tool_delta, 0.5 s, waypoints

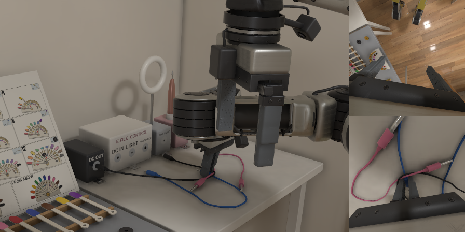R 110 540 1232, -15 98 12, -63 0 -77, 10. L 95 217 602, 0 100 0, 28 0 -96, 110. Base. Camera 555, 1 31 95, 100 -5 0

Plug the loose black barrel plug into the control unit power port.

R467504507500500500490 B500500500
